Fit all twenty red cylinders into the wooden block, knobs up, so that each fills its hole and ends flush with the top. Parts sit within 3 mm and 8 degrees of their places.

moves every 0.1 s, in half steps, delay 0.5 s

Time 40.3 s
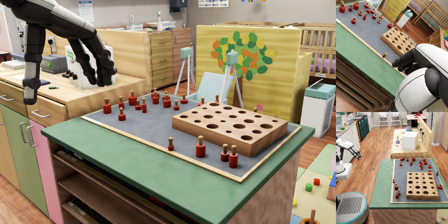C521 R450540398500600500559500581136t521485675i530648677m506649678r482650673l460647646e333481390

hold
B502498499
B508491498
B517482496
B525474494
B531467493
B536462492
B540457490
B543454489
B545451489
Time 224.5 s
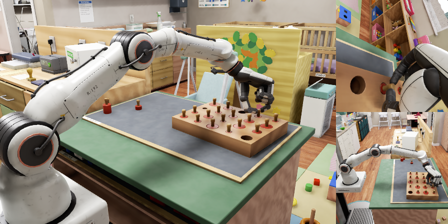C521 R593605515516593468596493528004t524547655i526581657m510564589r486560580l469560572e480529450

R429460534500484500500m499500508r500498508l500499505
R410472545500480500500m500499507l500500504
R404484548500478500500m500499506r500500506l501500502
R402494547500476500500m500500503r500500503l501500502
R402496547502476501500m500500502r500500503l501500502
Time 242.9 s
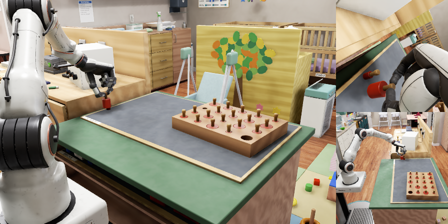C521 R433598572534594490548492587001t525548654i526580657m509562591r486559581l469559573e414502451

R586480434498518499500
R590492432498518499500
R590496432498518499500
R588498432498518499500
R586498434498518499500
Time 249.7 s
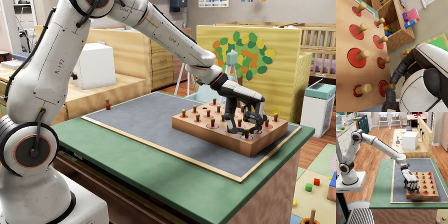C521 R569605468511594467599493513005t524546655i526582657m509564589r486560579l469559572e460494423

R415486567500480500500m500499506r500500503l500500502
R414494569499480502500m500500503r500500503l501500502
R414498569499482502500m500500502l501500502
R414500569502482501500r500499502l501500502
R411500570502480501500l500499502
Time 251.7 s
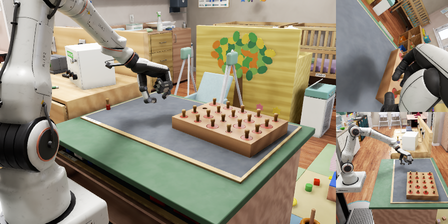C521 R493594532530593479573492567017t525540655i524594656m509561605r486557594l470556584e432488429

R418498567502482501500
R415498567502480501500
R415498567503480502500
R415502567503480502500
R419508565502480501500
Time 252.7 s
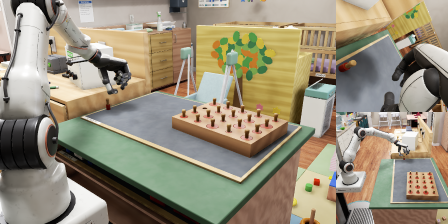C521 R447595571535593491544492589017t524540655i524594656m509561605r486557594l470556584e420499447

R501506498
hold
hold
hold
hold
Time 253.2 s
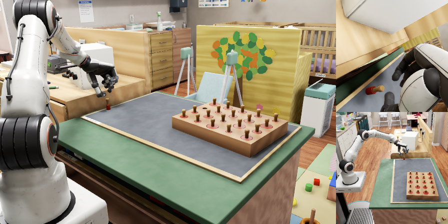C521 R431603584535593495533493594017t525540655i524594656m509561605r486557594l470556584e415508457

R502496497
hold
hold
hold
R502508497t500505500i501495500
R503518495
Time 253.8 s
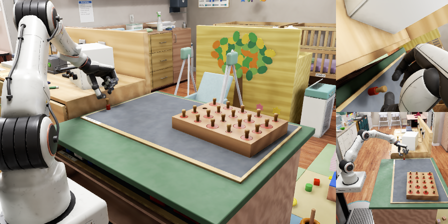C521 R431604584535594496533492594017t524540655i524594656m509561605r486557594l470556584e415508457

R502524497i501495500
R501524498t500502500i500495500
R499518497i500495500
R499512497t500502500i500495500
Rt500503500i501495500
Rt500504500i501495500
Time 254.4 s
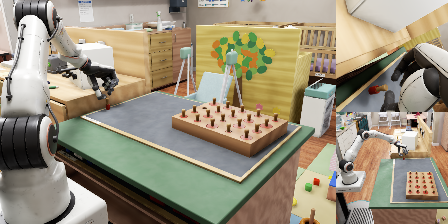C521 R432606584535594496533492594012t525543655i525590656m509561605r486557594l470556584e415508457

Rt500504500i501495500
Rt500499500i500499500
Rt500501498i500497498m500500499r500500499l500500499
Rt501505497i501495497m500500496r500500496l500500496
R499492497t501508496i501493496m500500495l501500496
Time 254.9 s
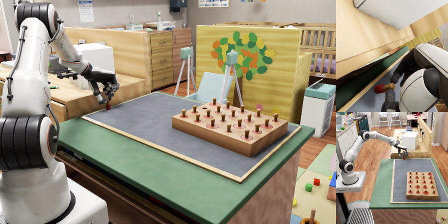C521 R432611584535594496533492594005t525546655i525584657m509561605r486557594l470556584e415510459

R500482496t501507497i501494497m500500495r500500496l501501496
R501472498t501507498i501493497m500500495r500500496l501501496
R501468498m500500496r500500496
R499478497m500500496r500501496l500501497
Rm500500496r500501496l500501497
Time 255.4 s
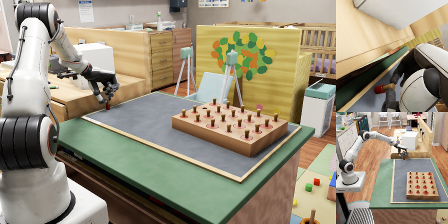C521 R432611584535594496533492594002t525548654i526581656m509561604r486557592l470556583e415510459

Rm500500496r499501496l500501497
Rm500500496r499501496l500501497
R502494497
R505478496m500501497r500502498l500501498
R514460492500504500500
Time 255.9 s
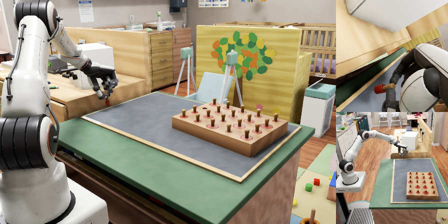C521 R432605584535594496533492594001t525549654i526580656m509562596r486557586l470557577e415508457

R538446484500510500500m500502498r500502499l500501499
R564444474500518500500
R587454467500524500500i501494497m500501500r499502499
R595472465500526500500
R601486464498528499500
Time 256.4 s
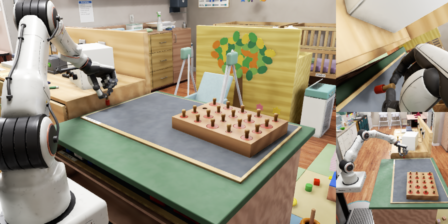C521 R432604583535594496533492594001t525549654i526580656m509562590r486558581l469559573e415507456

R602492462498528499500
R603496463498530499500
R604498462499530497500
R602500462499528497500
R602500462499528497500
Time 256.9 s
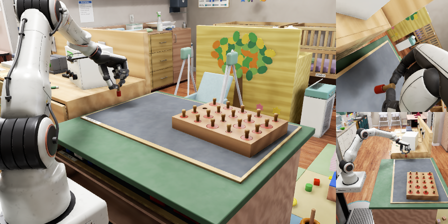C521 R450592577533594491548491587002t525549654i526580656m509564589r486561579l469560572e421502452

R603498463499530497500
R602498462498528499500
R602498462498528499500
R604500462499530497500
R603498463499530497500
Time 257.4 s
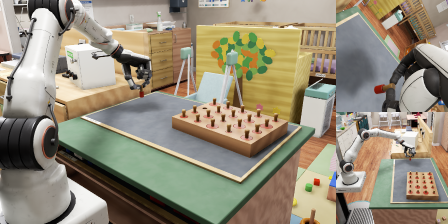C521 R478591567529594482570492571002t525549654i526580656m509564589r485561579l469560572e429503452

R604498462499528497500
R604500462501528498500
R602502462501528498500
R596504464499526497500
R592508466499526497500
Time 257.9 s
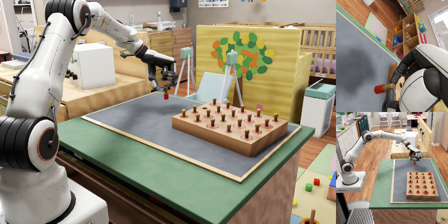C521 R506591557523594474587492549002t525549654i526580656m509564589r485561579l469560572e439507455

R569512473498520499500
R544516483498512499500
R517510492
R505502496
hold
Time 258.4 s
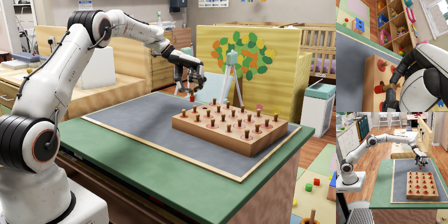C521 R533592547516594469597492524002t525549654i526580656m509564589r485561579l469560572e451517459

R498498499501500498500
hold
hold
R499504497
R499510497
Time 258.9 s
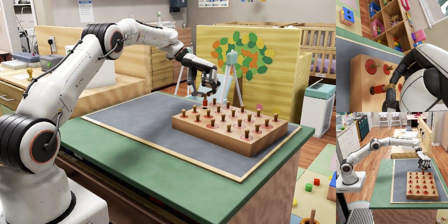C521 R544595542513593467599492514002t525549654i526580656m509564589r485561579l469560572e457524462

R499512497
R499510497
R499508497500500500500
R499510497
R501514498
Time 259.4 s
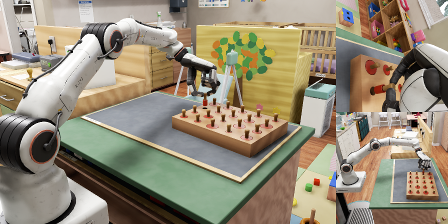C521 R544596543513593467599491514002t525549654i526580656m509564589r485561579l469560572e457524462

R501516498
R499516497
R499516497
R499514497
R499510497
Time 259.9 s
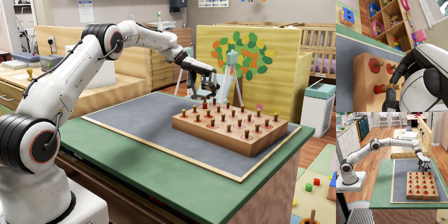C521 R544599543513593467599491514002t525549654i526580656m509564589r485561579l469560572e457525462

hold
hold
hold
Rt500504499i500497499
R502500497t501500500i500499500
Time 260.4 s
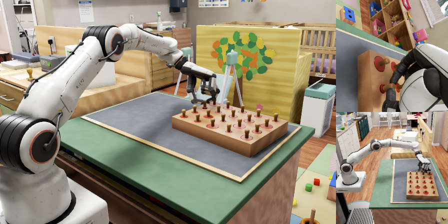C521 R544604543513593466599491514002t525549654i526580656m509564589r485561579l469560572e458526463

Rt500499500i500501500
Rt500498500i500502500
Rt500498499i500502499
R499494497t500497500i500503500
R499476497t500492500i499510500m500498506r500498505l501498504
R497454498t499487503i498515500m500499508l500498504
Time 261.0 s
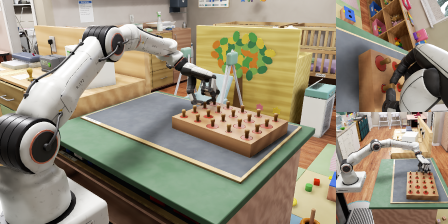C521 R544605543513593467599491514003t524548655i526581657m509564589r485561579l469560572e458526463

R493426500t498485507i497517504m500499508r500497510l501497508
R485408505500498500500t495486515i496517514m500500509r500499506l500499505
R471402512499494502500t498485518i498517521m500499508r500500505l500500504
R452410520499492502500t502485514i499515515r500500503l501500502
R433426531500488500500t502490506m500500503r500500503l501500502
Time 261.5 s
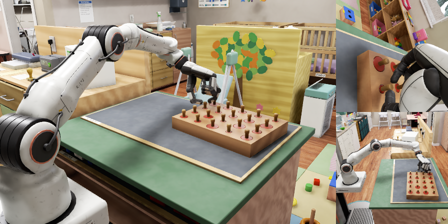C521 R544602543513593467599491514013t524542654i525589656m509563592r486560582l469558574e458526463

R417444538500486500500t500496501i500505501l501500502
R411468541500484500500t501497500r500499502l500500502
R404484544499482502500
R403494545499484502500t500498501l501499501
R403500545502484501500t498499501r500500501l501499501
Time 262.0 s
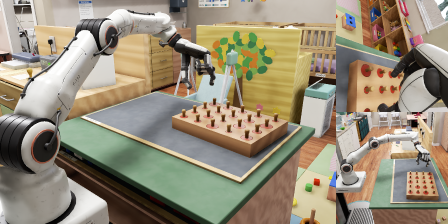C521 R536579547515593468598491519051t523517676i521617678m509562604r486558591l469557581e454521461

R409506544502484501500
R417508538501484503500t499500500
R436514531501488503500
R461516518502494501500
R482510505
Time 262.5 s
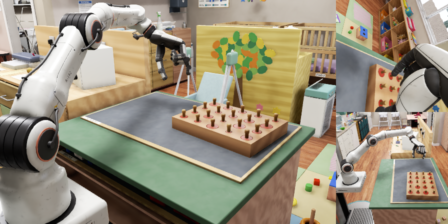C521 R510572560520593470594491534057t523513677i521620678m509562605r486557593l469556584e443517463

hold
hold
hold
hold
R502498497500498500500
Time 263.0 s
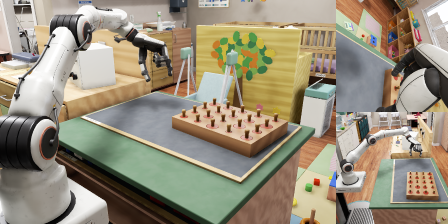C521 R493576569522593472590491543057t522512677i521620678m509562605r486557594l470556584e435518465

hold
hold
R499498497
hold
hold
hold
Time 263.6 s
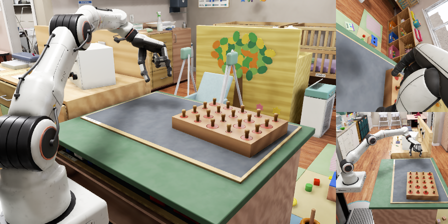C521 R493576569522594472590492544057t522512677i521620678m509562605r486557594l470556584e435517465

hold
hold
hold
hold
hold
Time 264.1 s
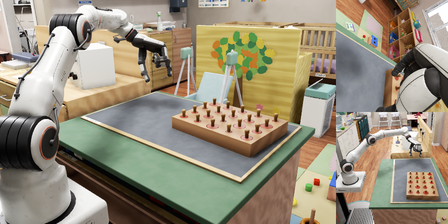C521 R493576569522594473589492544057t522512677i521620678m509562605r486557594l470556584e435517465

hold
hold
hold
